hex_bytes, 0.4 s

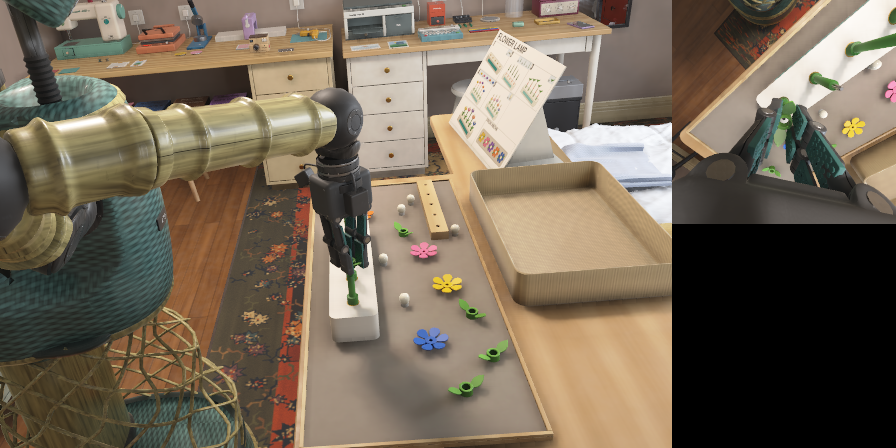R -27 521 825, 2 100 -1, 82 -1 57, 16. Base. Camera 673, -4 49 87, 100 9 0

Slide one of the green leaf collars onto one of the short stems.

8047FAA30800800800FFE800800800
